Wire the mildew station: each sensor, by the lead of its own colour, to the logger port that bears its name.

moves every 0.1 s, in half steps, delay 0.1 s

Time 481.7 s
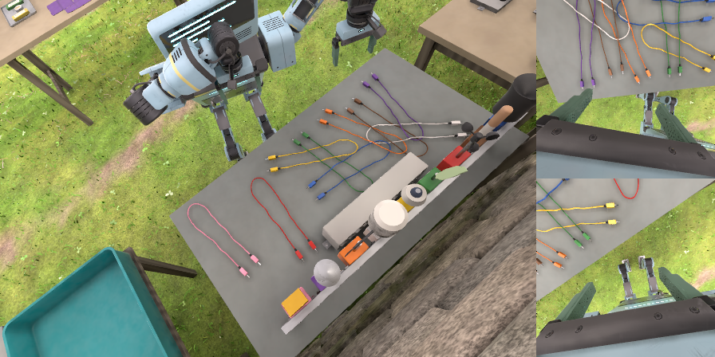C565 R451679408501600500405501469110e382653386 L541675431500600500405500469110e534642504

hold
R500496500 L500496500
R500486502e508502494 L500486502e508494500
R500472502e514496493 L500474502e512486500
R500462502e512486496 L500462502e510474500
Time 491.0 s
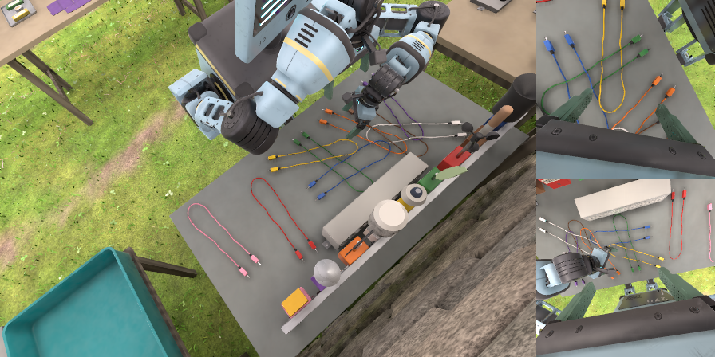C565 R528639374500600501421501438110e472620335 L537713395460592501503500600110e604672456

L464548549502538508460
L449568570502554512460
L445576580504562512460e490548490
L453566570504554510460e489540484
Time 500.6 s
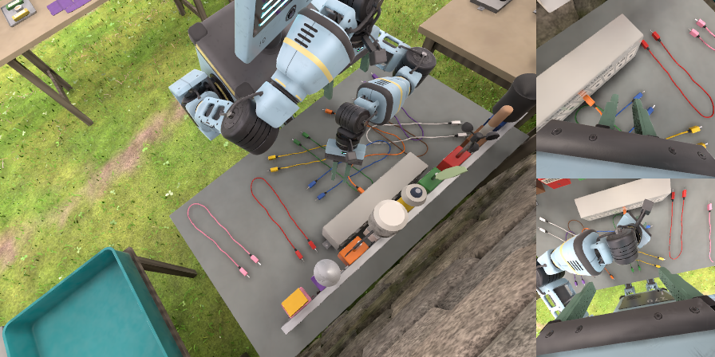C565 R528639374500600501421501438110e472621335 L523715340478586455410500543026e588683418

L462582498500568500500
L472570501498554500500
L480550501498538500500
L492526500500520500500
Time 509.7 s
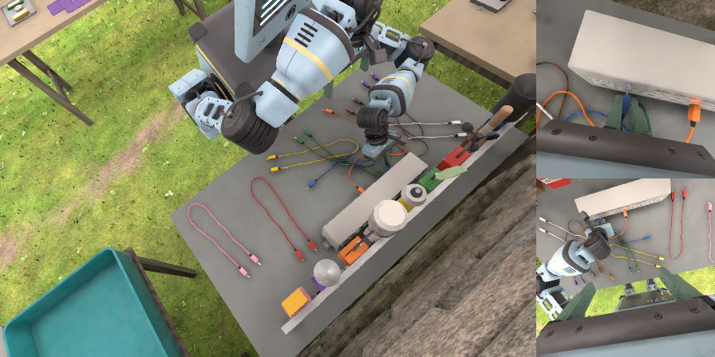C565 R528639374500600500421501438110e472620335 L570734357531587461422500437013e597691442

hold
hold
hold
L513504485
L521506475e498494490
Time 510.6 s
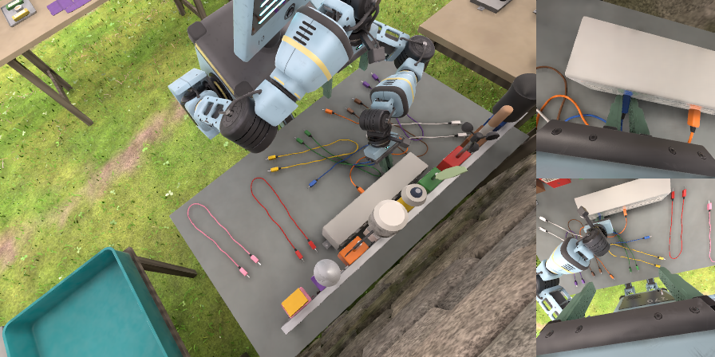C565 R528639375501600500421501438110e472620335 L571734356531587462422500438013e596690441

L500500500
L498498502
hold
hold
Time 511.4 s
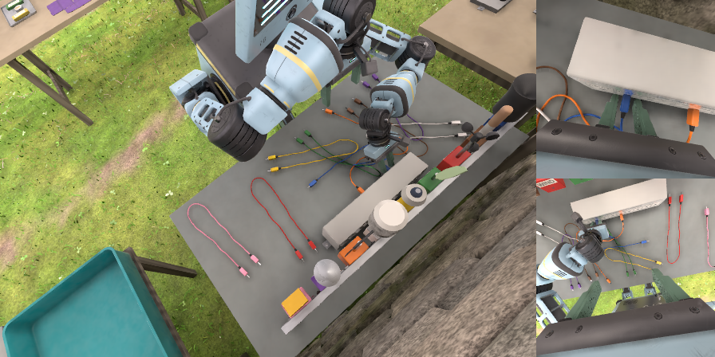C565 R521646367503600496422500437074e460618327 L570731357531587461422500437026e597690441

R429564425490496492460e403524436 L472436539500520500500
R431568425490496492466e410544438 L472436549500538500500
R431566425490496492500e406550444 L476458549500556500500
R431566425490496494500e402552452 L480482547500570500500
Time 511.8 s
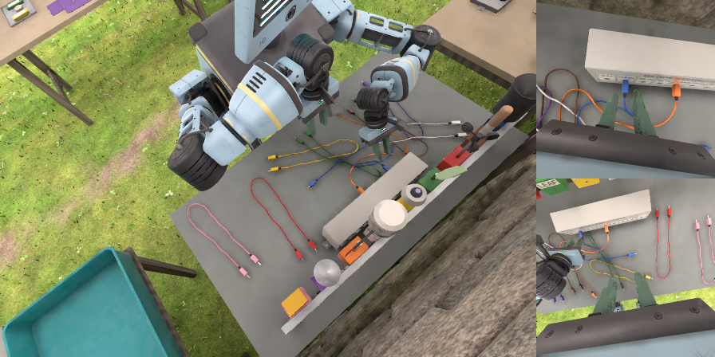C565 R508658353509599490424501435026e444623317 L565720365523586455411500454026e600685447

R431566425490496494500e399554462 L482494545500574502500
R431564425490496492500e395558472 L484494545500574502500
R431566425490496492500e389564479 L484494545500576500500
R431566425490496492500e388562493 L482494547500576500500
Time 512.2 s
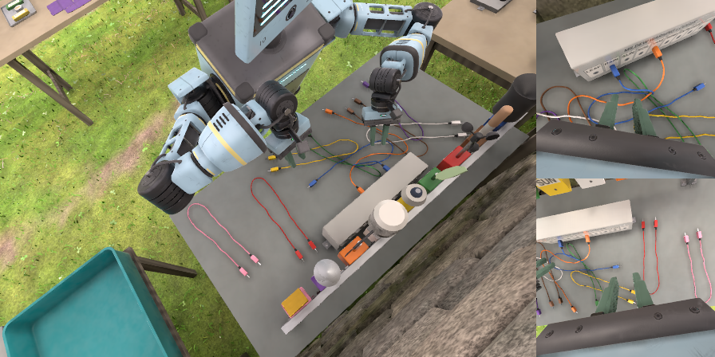C565 R491675334516597483426500432026e416639308 L561718376493586450401500514026e604678470

R431564425490498492500e380560505 L484494549502574500500
R431564427490498492500e381568515 L486494549502574500500
R431566427490496492500 L486494551500576500500
R431566425490496492500 L486496553500576500500
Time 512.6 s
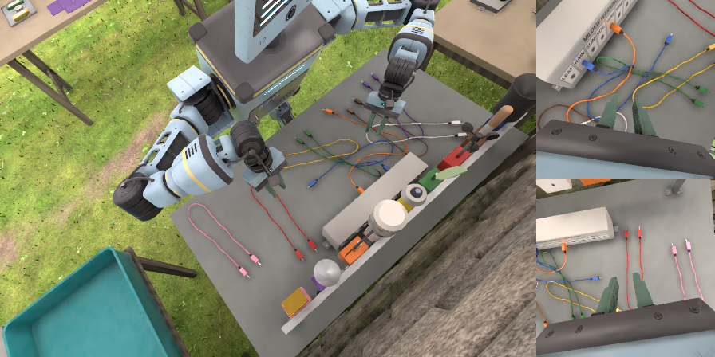C565 R478687320523595477428501431026e396649309 L558717386470587460419500559026e603675478

R431564425490496492500 L486494553500576500500
R431564427490496492500 L486494553500576502500
R431564425490496492500 L488494556500576500500
R433564425492496492500 L490496556500576500500e502496488
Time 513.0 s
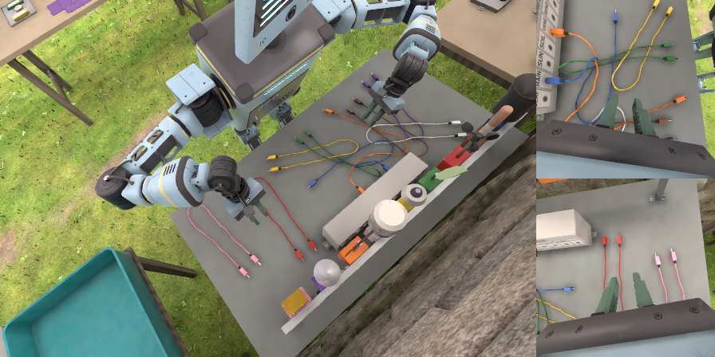C565 R463701304529591471430500428026e372661321 L555715398453586481463500593026e603675482

R433568427492496490500 L492496556502576500500
R437572431490498490500 L494494556502574500500
R450584446492498494500 L494494556500574500500
R467592465496498496500 L494494556500576500500
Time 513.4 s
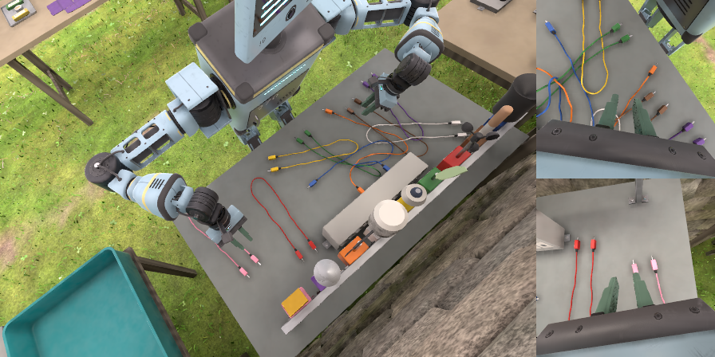C565 R448717289536587466432500427026e358663335 L553714410450586509518500598026e603674479

R485580483 L498494554500576500500
R494558494 L500494552500572500500e503498478
R500530500 L498496544500560500500e503494482
L499496534502546500500
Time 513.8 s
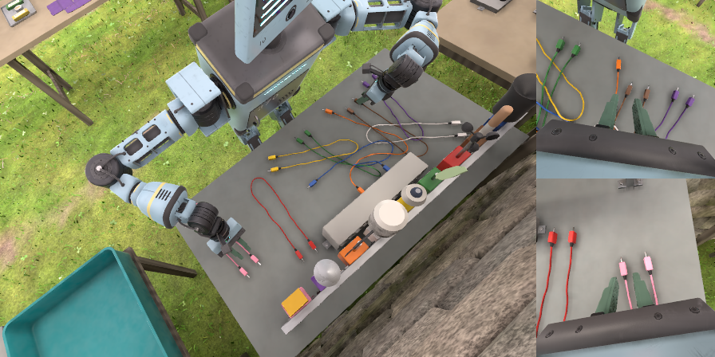C565 R445733285537586466432500426026e357664336 L553713422464587535570500572026e604675473

R502500502 L499498518502526500500
hold
L500500500500502500500
hold
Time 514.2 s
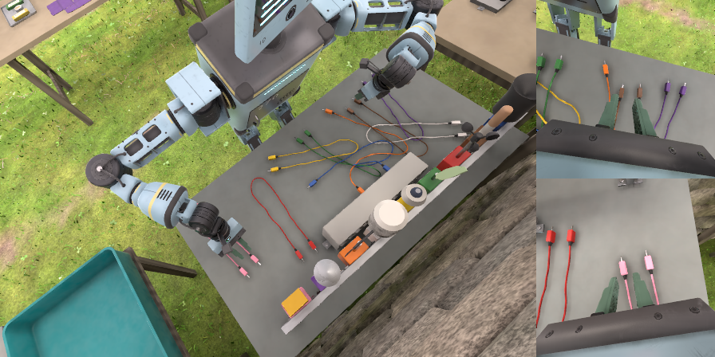C565 R445733285537586466432500426026e357664336 L553713425469586540578500562026e604675472

L500500500
hold
R502504498
R516522491
R529542483
R529548481
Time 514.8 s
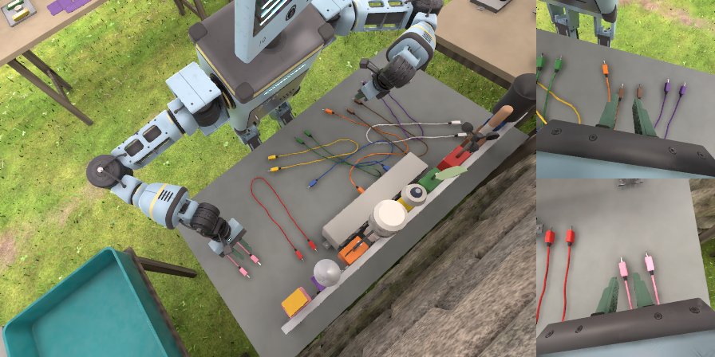C565 R446735285537586466432500426026e359664334 L553713425469586539578500562026e604675472

R521542485
R510522490
R502508496
R500500500
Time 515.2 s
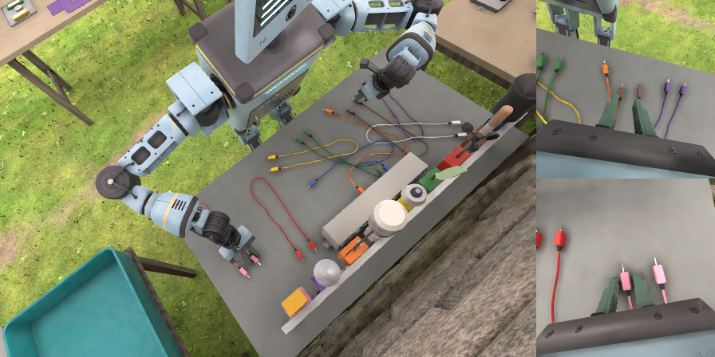C565 R451743281537586466432500426026e364667328 L553713425469586539578500563026e604675472

R500500500500500500474
hold
hold
hold
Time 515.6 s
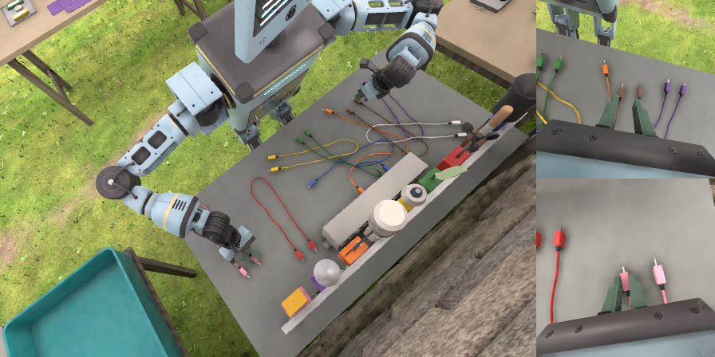C565 R451743281537586466432500426013e364667328 L553713425469586539578500563026e604675472

hold
hold
R500470500
R502438502
R512416510
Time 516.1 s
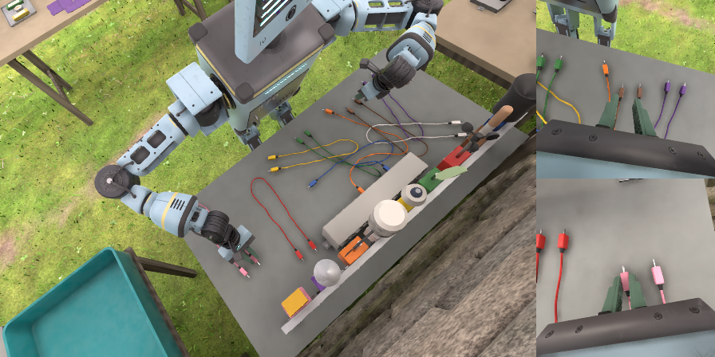C565 R451737281537586466432500426013e363666329 L553713425469586539578500563026e604675472

R527412521500502502500
R556436540500504502500
R584466559500506500500e552500450
R597486570500506500500e577500437
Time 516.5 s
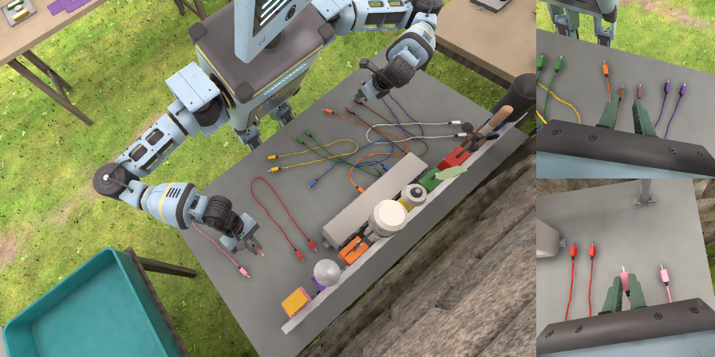C565 R463723290536587465430500428013e368665324 L553713425469586539578500563026e604675472

R599492572500506500500
R599496574502506500500
R599496574500506498500
R599496572500504498500e626504449
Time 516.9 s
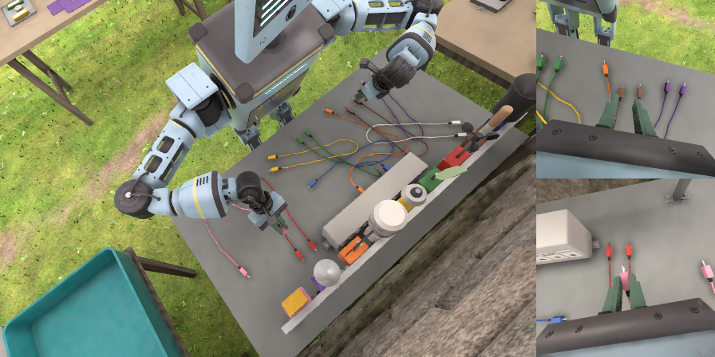C565 R484721305534587463427500432013e390666310 L553713425469586539578500563026e604675472

R599496574500504500500
R599496572500506500500
R601496574502506500500
R601496574502506498500e646502500
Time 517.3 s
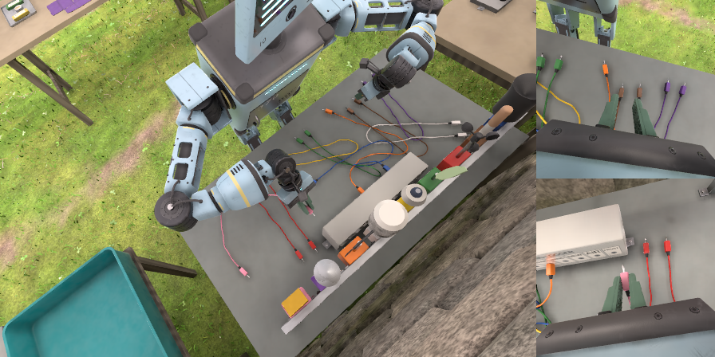C565 R503721319533587462425500434013e413667304 L553713425469586539578500563026e604675471

R595504570500506500500
R578532549
R557560528500502500500
R534566505
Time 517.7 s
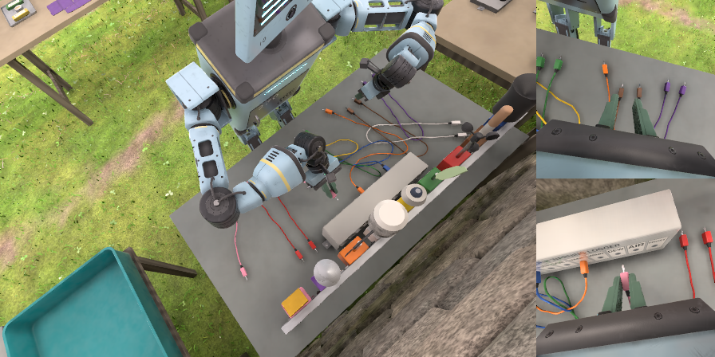C565 R523727332531587461422499437013e445673307 L553713425469586540578500563026e604675472

R516554495e510526506
R504530492
R502510498
hold
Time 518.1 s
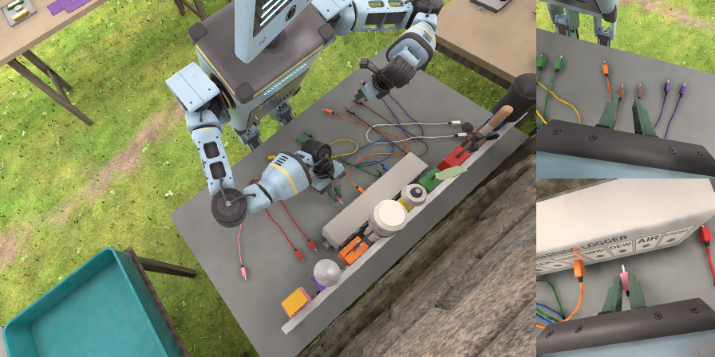C565 R526734331531587461422500437013e446676308 L553713425469586539578500563026e604675472

hold
hold
R505498484
R511498470
R513498473
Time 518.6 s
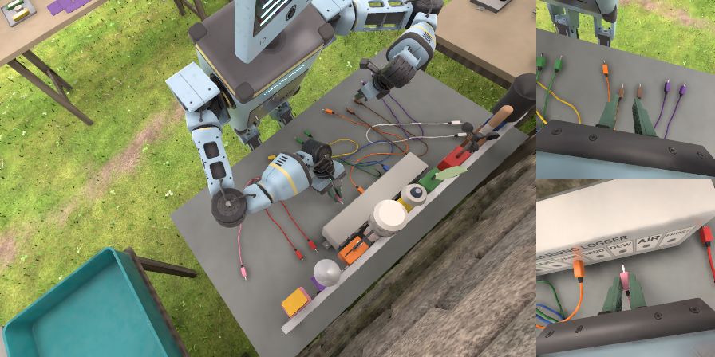C565 R526734329531587461422500437013e445676308 L553713425469586539578500563026e604675472

R511500484
R508500490
R508502490
R510502488
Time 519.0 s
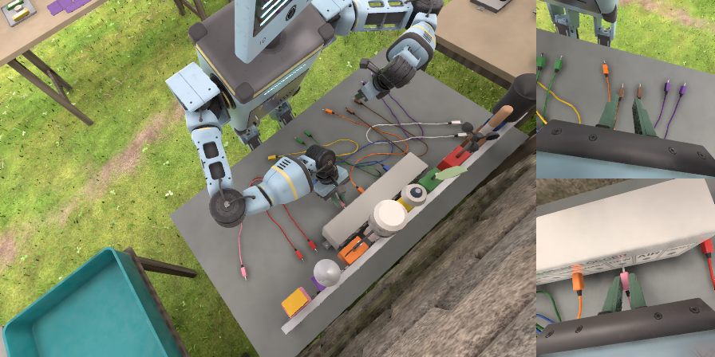C565 R529734325531587461422500437013e446676308 L553713425469586539578500563026e604675472

R510502488
R508502490
hold
hold
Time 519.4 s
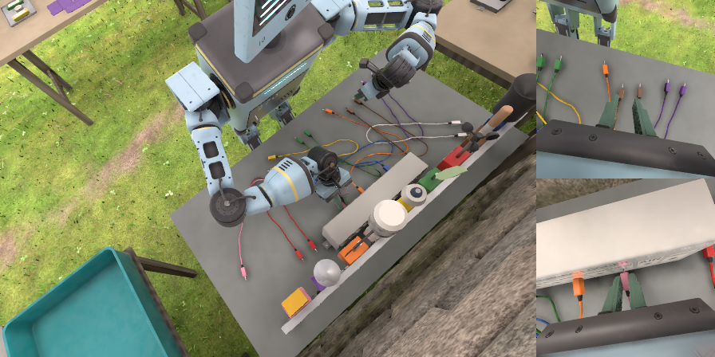C565 R530734324531587461422500437013e446676308 L553713425469586539578500563026e604675472

R513506485
R519508475
R519508477e504496500
hold
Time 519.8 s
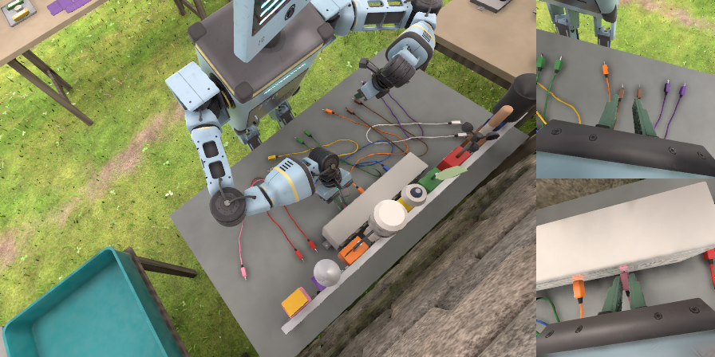C565 R531734323531587462422500437013e446675308 L552712425469587539578500563026e604675472

hold
R506504492
R500500500
R498500502
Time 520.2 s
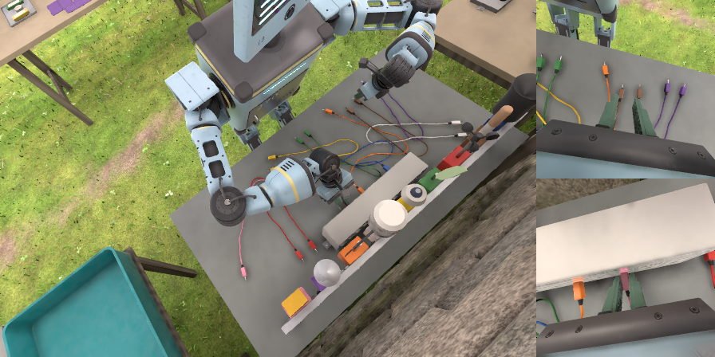C565 R531734323531587461422500437013e446675308 L553713425469586539578500563026e604675472

hold
hold
hold
R500500500500500500513
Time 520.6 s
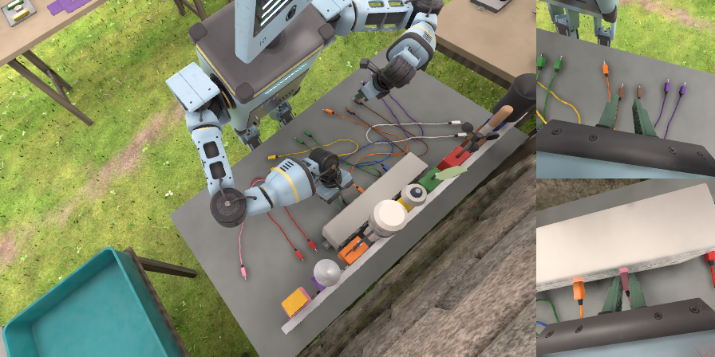C565 R531734323531587461422500437013e446675308 L553713425469586539578500563026e604675472

hold
hold
hold
R498494502
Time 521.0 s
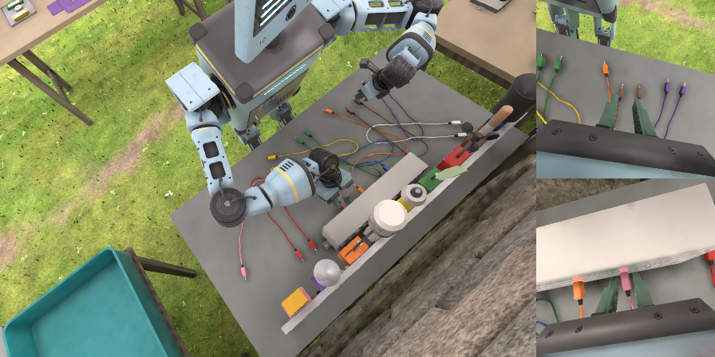C565 R531734323531587461422500437026e446675308 L553713425469586539578500563026e604675472

R490474512
R477450517
R454440504500496500500
R431444483500492500500e425460481
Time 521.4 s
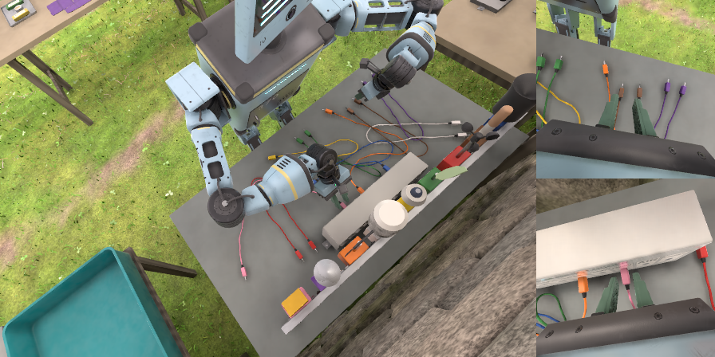C565 R528729325532587461422500437026e445673307 L553713425469586539578500563026e604675472

R416468454500490500500e391470481
R413492430500486500500e370486491
R411504420500486500500e358492500
R413508418500486500500
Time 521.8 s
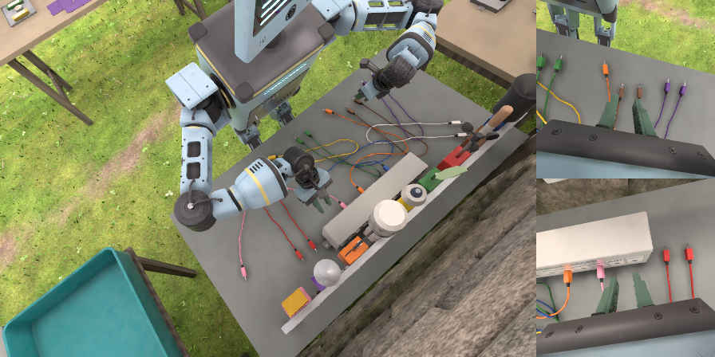C565 R509721314535586464428500430026e415667304 L553713425469586539578500563026e604675472

R427526421500486502500
R447546426500488502500
R476552445
R499546468500498500500
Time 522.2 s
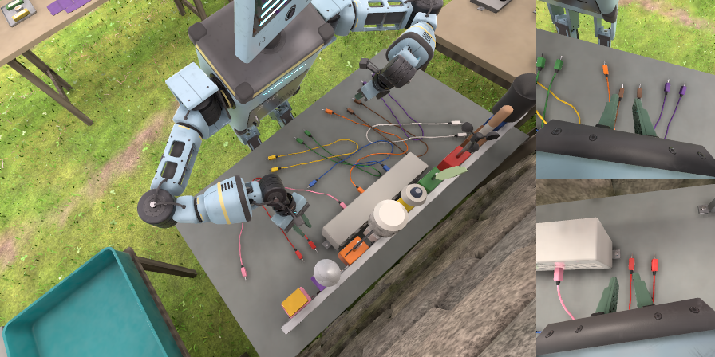C565 R495728298538587468435500424026e398669308 L553713425469586539578500563026e604675472

R506526488
R504508498
hold
hold
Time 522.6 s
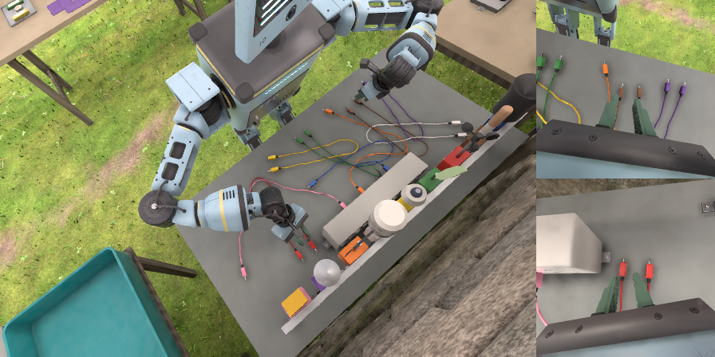C565 R496733295538587468436500424026e399671308 L553713425469586539578500563026e604675472

hold
R516524493500504500506
R531544487500508500500e538518492
R531550485e538516492
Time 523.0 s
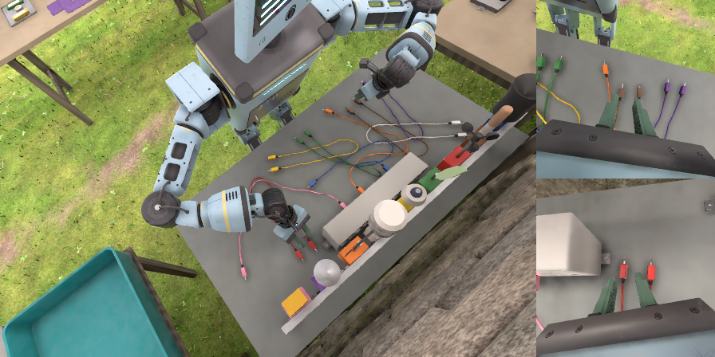C565 R499738294537587467433500425032e403673307 L553713425469586539578500563026e604675472

R521540485
R508522490
R502504496500502498500
hold
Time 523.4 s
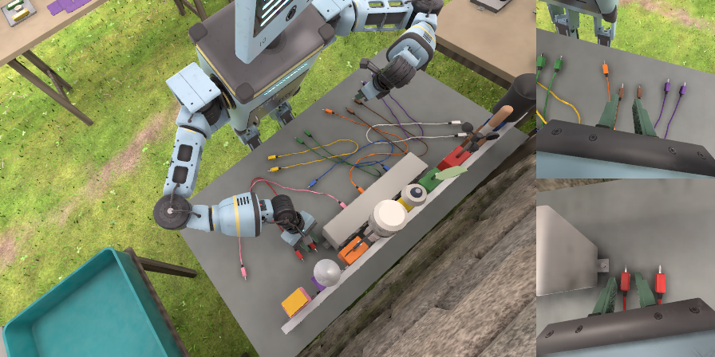C565 R502743292537587466432500426032e407675306 L553713425469586539578500563026e604675472

R500500500500500500468
hold
hold
hold
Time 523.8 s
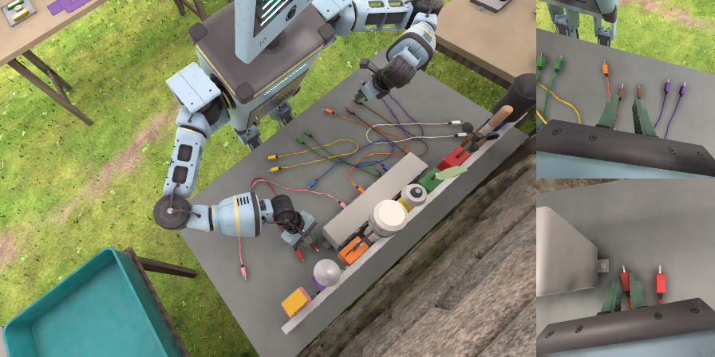C565 R502743292537587466432500426013e407675306 L553713425469586539578500563026e604675472

hold
hold
R496472504
R492440508
R490416512
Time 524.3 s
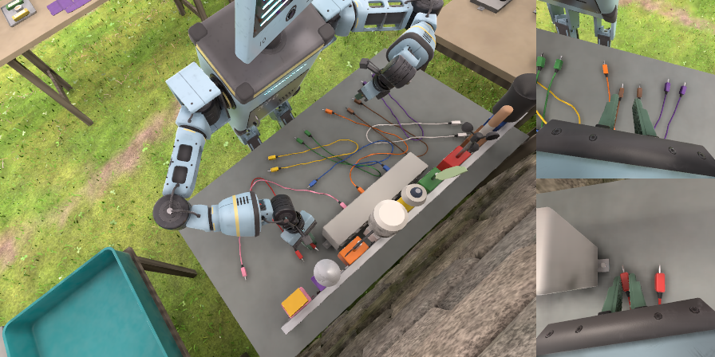C565 R501741292537586466432500426013e406674306 L553713425469586540578500563026e604675472

R487406513
R486402511e480456503
R487402513e486454503
R495404522e496458502
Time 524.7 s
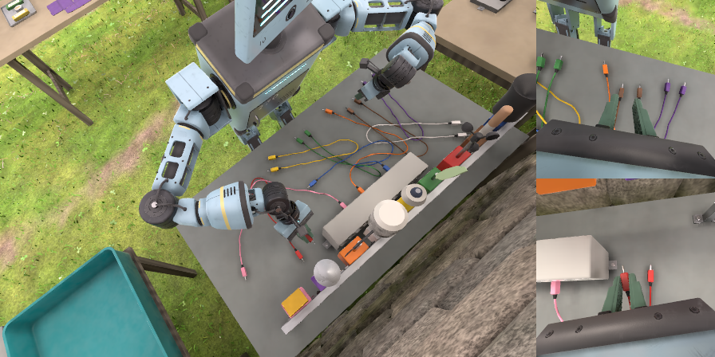C565 R498718295537586466432500426013e401664307 L553713425469586539578500563026e604675472

R507416534500502500500e512466496
R534454555500506500500e549478488
R559498576500508502500e593490484
R575522585498508500500e611502485
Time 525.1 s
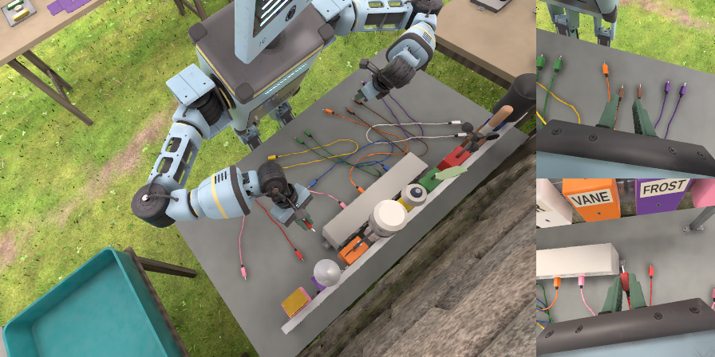C565 R502705305536586465430501428013e411658305 L553713425469586539578500563026e604675472

R574538589500508500500e620512493
R572542589502508500500e624518503
R574538587500510500500e628518513
R575542585500510500500e625526523
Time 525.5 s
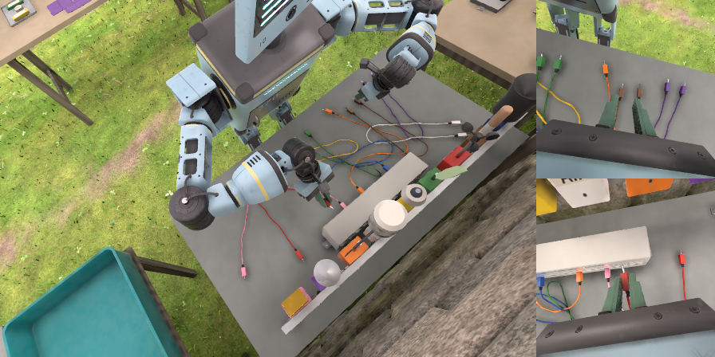C565 R519712324533587463426500433013e438662305 L553712425469586539578500563026e604675472

R573546579500508500500e617530533
R558564556e583536529
R539580530500502498500
R522572505
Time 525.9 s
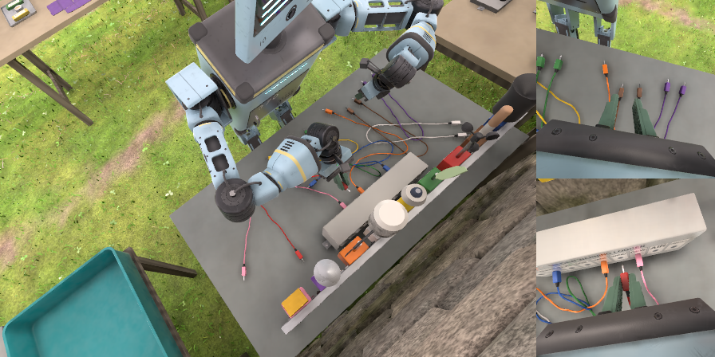C565 R532722338531587461423499437013e455667310 L553713425469586539578500563026e604675472

R512554493
R506528492
hold
R500500498
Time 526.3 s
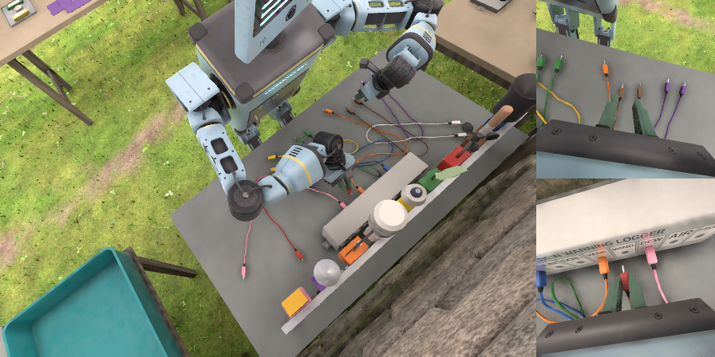C565 R535734337532586461422500437013e458674312 L553713425469586539578500563026e604675472

hold
hold
R499498484
R499496472
R503496474
